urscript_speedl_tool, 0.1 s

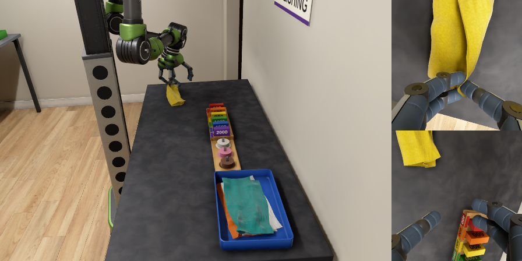R -83 575 1475, 35 93 13, 87 -37 33, 39, tips 0 -29 145, 12 27 147, -12 27 147. L -185 689 1748, 10 99 2, -98 10 -18, 0, tips 0 13 142, 12 2 144, -12 1 143. Base. Camera 737, -2 50 86, 100 5 0

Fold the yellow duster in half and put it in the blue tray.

speedl(in_tool([0.101, -0.005, 0.073, 0.35, 0.07, -0.16]), a=5) # right
rq_move(173) # right
set_thumb([0.000, 0.000, 0.000]) # right
set_index([0.000, 0.000, 0.000]) # right
set_middle([0.000, 0.000, 0.000]) # right
speedl(in_tool([0.000, 0.000, 0.000, 0.00, 0.00, 0.00]), a=5) # left
rq_move(255) # left
set_thumb([0.000, 0.000, 0.000]) # left
set_index([0.000, 0.000, 0.000]) # left
set_middle([0.000, 0.000, 0.000]) # left
set_base([0.000, 0.000, 0.00])
